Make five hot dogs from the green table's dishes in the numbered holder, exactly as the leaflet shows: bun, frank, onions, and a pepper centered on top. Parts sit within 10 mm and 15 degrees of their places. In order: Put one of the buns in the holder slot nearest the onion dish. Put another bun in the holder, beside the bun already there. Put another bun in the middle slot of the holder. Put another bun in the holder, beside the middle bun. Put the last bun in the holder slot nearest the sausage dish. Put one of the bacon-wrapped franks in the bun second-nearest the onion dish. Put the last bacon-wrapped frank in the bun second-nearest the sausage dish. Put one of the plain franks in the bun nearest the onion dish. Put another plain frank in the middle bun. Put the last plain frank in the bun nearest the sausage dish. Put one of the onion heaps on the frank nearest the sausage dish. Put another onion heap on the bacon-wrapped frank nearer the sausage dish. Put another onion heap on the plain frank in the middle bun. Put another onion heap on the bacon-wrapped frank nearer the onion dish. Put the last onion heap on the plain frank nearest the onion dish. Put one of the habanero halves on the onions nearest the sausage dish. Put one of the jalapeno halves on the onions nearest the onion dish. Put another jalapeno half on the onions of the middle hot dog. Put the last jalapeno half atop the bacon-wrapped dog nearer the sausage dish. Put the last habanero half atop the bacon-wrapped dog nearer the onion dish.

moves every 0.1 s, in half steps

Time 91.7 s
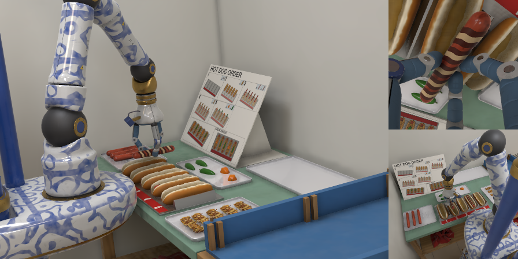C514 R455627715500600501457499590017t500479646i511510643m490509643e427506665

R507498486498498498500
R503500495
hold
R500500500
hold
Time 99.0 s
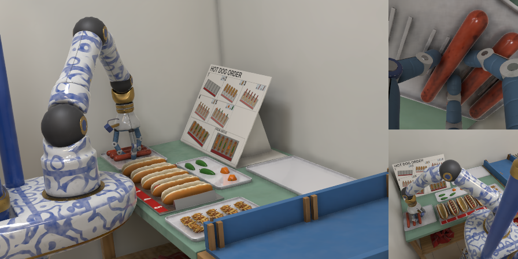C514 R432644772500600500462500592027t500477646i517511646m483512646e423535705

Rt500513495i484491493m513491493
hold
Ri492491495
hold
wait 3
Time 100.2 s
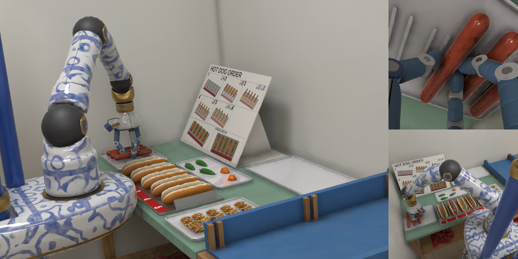C514 R432643772500600500462500592016t500479646i509510643m491509643e423534705

R501448496
R504444489t500512495i494493496m505494497
R512450473
R522462452
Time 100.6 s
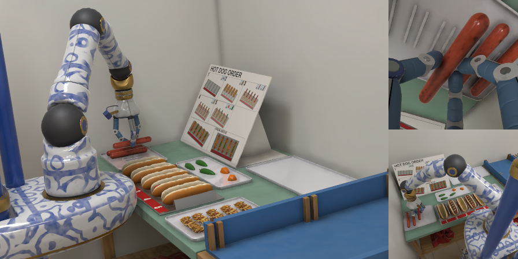C514 R433632769500600501462500592015t500478646i508509643m491509643e423527699

R531476429498498500500
R536488414
R540496407
R541498402e506460445
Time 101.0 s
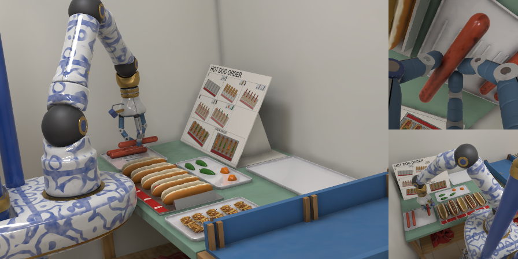C514 R439629754501600501461500592015t500479646i508509643m491509643e425517687

R543498402498498500500e506464445
R543496402e508468445
R543496402i496493497m505495497
R541498402
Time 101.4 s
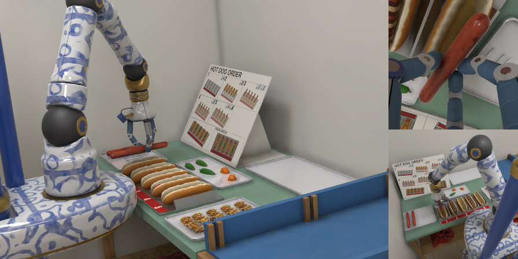C514 R450628730501600501460500592015t500479646i508509643m491509643e427510675

R541498402498498500500
R543498402
R541498402
R541496402498500500500
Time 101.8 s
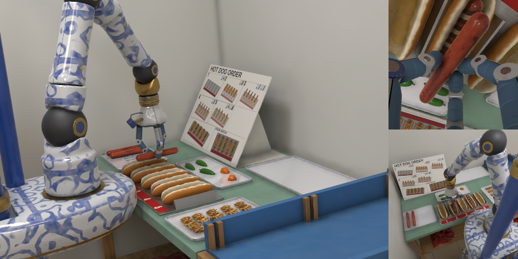C514 R458628712501600501459500591015t500479646i508510643m491509643e428505663

R541496402498498500500
R541498402
R543498402
R544498404498498500500
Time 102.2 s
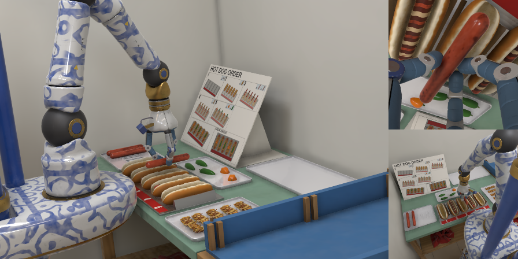C514 R467627691500600501458499591015t500479646i508510643m491509643e427503653

R543498402
R542498404
R538496413
R532498425
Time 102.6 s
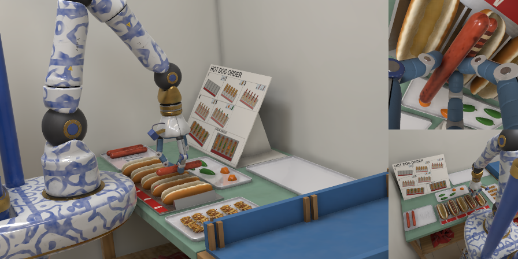C514 R477627668500600501457499590015t500479646i508510643m491509643e428502647

R524498445
R515498468
R509500484498498500500
R503500495
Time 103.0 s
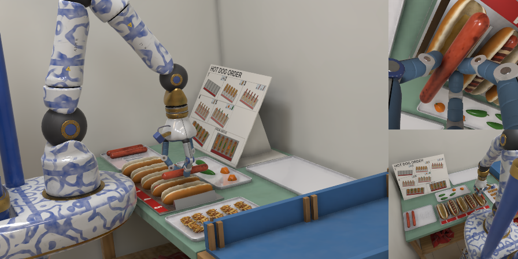C514 R480627659500600500457500590015t500479646i508510643m491509643e429502646

hold
hold
R502506502
R505512503t500513494m504495498
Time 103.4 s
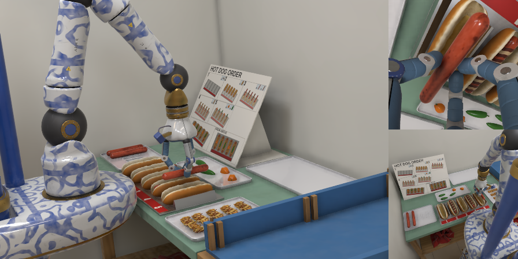C514 R481627659500600500457500590015t500479646i508510643m491509643e430502646

R507520503
R507526503500500498500
R504526501
R502522502
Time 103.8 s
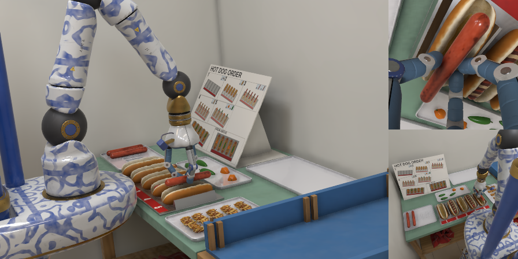C514 R482632660500600500457501590016t500479646i509510644m491510643e435504649

R500516500
R500510500t500509496i496494497m503496498
R500504500t500503499i499498499m501499499
R500502500t500499500i501500500m499500500
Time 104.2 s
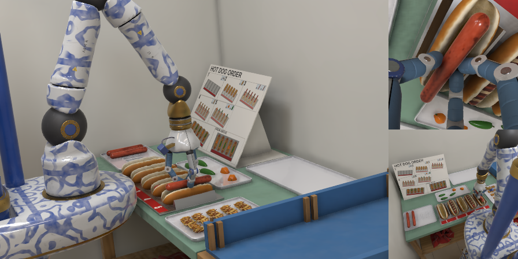C514 R482635660501600500457501590016t500479646i509510644m491510643e437505650

Rt500499500i501500500m499500500
Rt500498500i502501500m498501500
Rt500498500i502501500m497501500
Rt500494500i508503501m492503501
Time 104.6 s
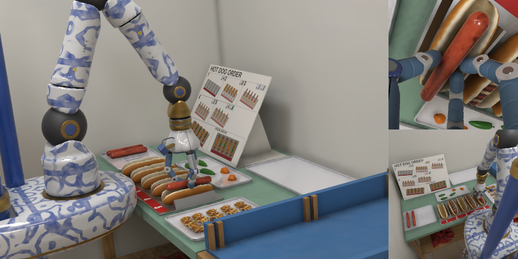C514 R482635660501600500457501590021t500476646i510511644m489511643e437505650

Rt500492500i514504502m489503502
Rt500495500i512503502m489503502
Rt500499500i508502502m492502502
Ri506501502
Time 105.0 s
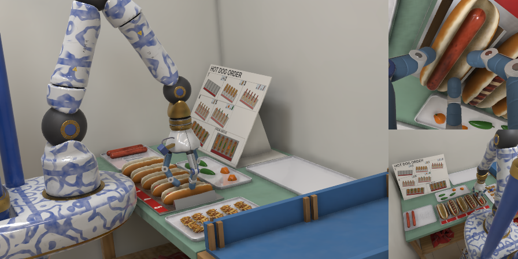C514 R482635660501600500457501590039t500470646i521514645m478514645e437505650

Ri506501502m497501502
Rm497500501
Ri505501501m497500501
Ri504501501
hold
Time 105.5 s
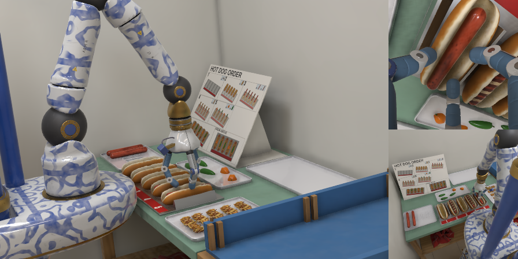C514 R482635660501600500457500590043t500470646i526514647m475514647e437505650

hold
R500490500
R499480504
R491472516i499500500m500501500
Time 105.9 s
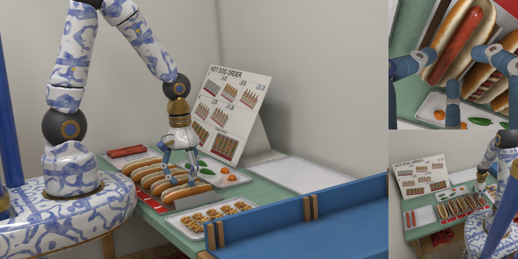C514 R482633660501600500457501590045t500470646i528515647m474514647e435504649

R485470532500502500500i497499499m501500499
R474474555
R464482576m501500500
R456490588i499500500
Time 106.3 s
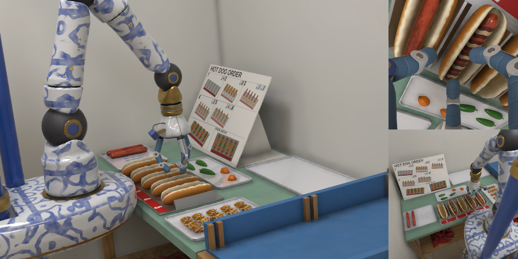C514 R477628672501600499457501590043t500470646i526514646m475514646e429503649

R454496595
R452500597
R451500599502502502500
R451500599
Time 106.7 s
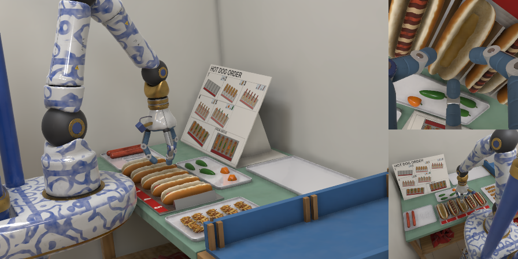C514 R465627695501600499458501591042t500470646i525514647m475515647e427503655

R450500597e494510545
R452500597
R453500599502500500500
R453500599502502500500
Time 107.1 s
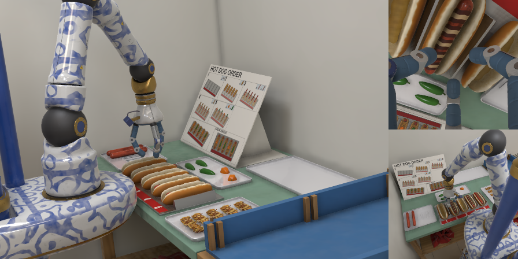C514 R454627716501600499459501591042t500470646i525514647m475515647e426506665

R453500599
R452500597
R452500597
R450500597502502500500
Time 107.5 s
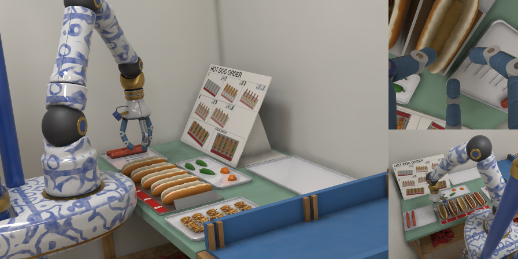C514 R444627737501600499459501591042t500470646i525514647m475515647e425511677

R452500597
R453500599
R453500599
R450500597
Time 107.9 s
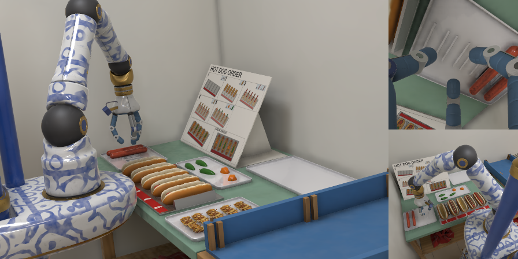C514 R434627756501600499460501592042t500470646i525514647m475515647e423519690

R452500595
R458500585502502500500
R465500574
R475500553
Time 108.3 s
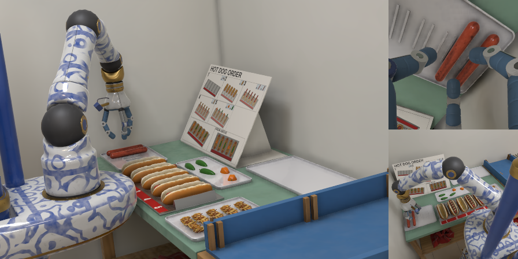C514 R424627776500600499461501592042t500470646i525514647m475515647e419529702

R485500532
R493500516
hold
hold
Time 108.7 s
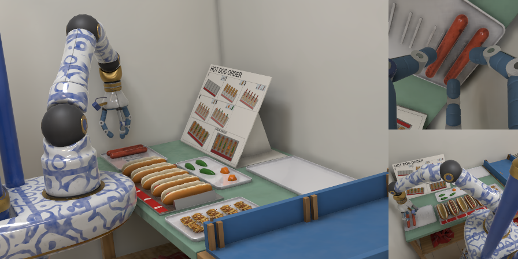C514 R423627779500600500461501592042t500470646i525514647m475515647e418533705

hold
hold
R504508499e492502502
R507518503e495508507
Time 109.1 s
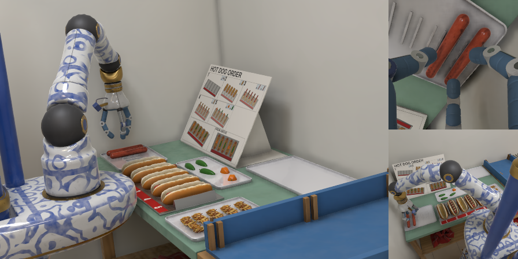C514 R423628779500600500461500592042t500470646i525514647m475515647e418533705

R512534506
R518548506
R517554504
R515552505
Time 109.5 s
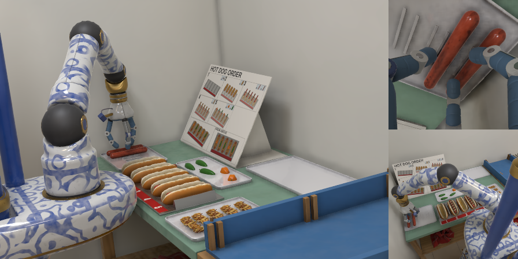C514 R426638780500600499461501592042t500470646i525514647m475515647e420537708

R511542502502502500500
R504532501
R500520500
R500512500
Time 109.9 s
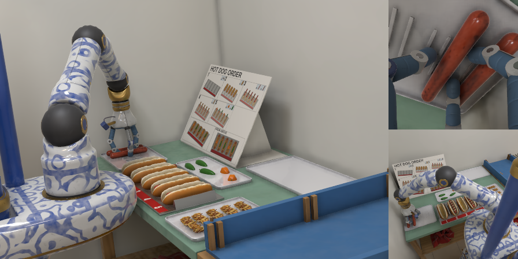C514 R427644781500600500462500592041t500471646i525513646m475514647e420541710

hold
hold
Rt500502501i498501501m502499500
Rt500507501i493498501m504498500
Rt500510500i491496500
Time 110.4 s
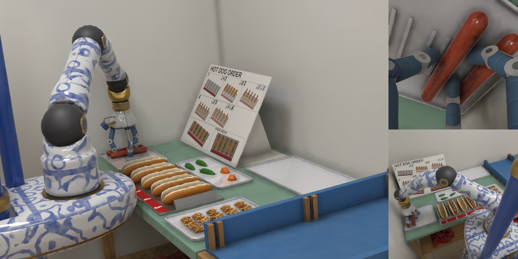C514 R427644781500600501462499592036t500474647i522512646m477513647e421541710

Rt500506500i496499500m504498500
Rt500500499i500501500m504497500
Ri501500500m504497500
Rt500502499i499499500m501499499
Rt500508498i493496498m506496497
Rt500512496i487493495m511493494
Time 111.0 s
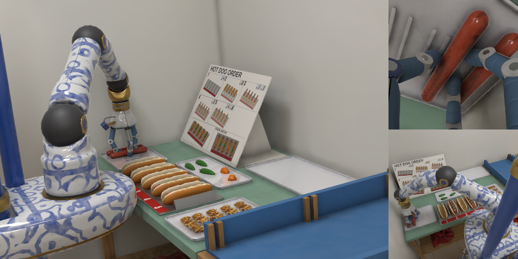C514 R427644781500600501462499592030t500477646i520512646m481512646e421541710

Rt500514495i485491493m514490493
Rt500511496
Ri493490495m508489495
Ri493491495m507491495
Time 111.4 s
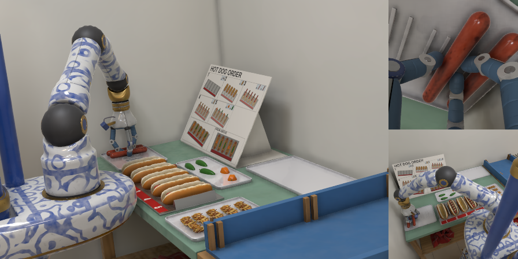C514 R427644781501600500462500592020t500479646i512512644m488512644e420541710

hold
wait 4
R500502500
R500494500
R502480498
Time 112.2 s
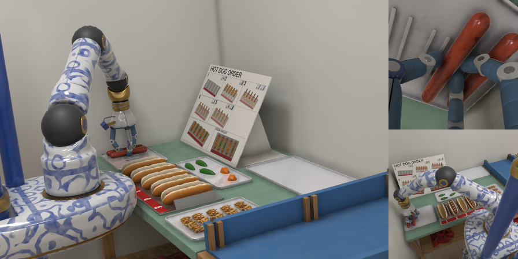C514 R427644781501600500462500592019t500479646i511512644m490511643e420541710

R502464498t500512495i495493497
R502450498
R503444493
R509450477
